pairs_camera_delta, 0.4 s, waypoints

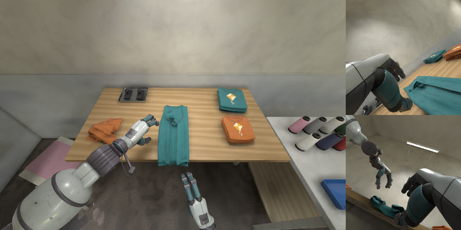R 59 307 608, -33 -55 77, -8 -80 -60, 64, tips 21 16 153, 30 100 155, 6 100 155. L -105 81 667, 33 10 94, -39 92 4, 64, tips 21 -16 153, 30 -100 155, 6 -100 155. Base. Head 0 48. Camera 672, 0 -67 -74

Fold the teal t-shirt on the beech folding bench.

R: position x=+3 y=-10 z=+17 rotation rx=+1.4 ry=-0.9 rz=+0.5 grip=-1 thumb thumb_x=+0 thumb_y=+0 thumb_z=+0 index index_x=+0 index_y=+0 index_z=+0 middle middle_x=+0 middle_y=+0 middle_z=+0 | L: position x=+4 y=+129 z=-65 rotation rx=+17.5 ry=+2.6 rz=-10.9 grip=+1 thumb thumb_x=+0 thumb_y=+0 thumb_z=+0 index index_x=+0 index_y=+0 index_z=+0 middle middle_x=+0 middle_y=+0 middle_z=+0 | base forward=+0 left=+0 turn_left=+0.0
